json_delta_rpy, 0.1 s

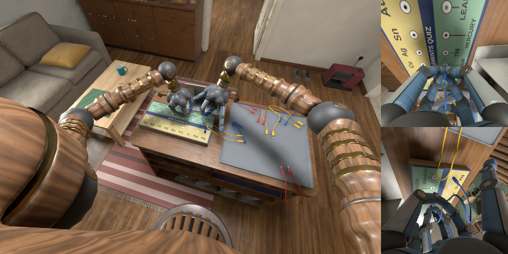R 640 116 120, -43 27 -86, -73 46 51, 0, tips 0 -6 164, 123 0 175, 0 8 164, -129 0 171. L 643 232 81, -1 -28 -96, 70 69 -21, 5, tips 0 12 179, 11 1 178, 1 -12 179, -15 0 179. Base. Camera 106 25 811, 52 17 -83, 31 -95 0

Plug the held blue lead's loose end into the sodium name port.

{"left": {"grip": 0.00}}
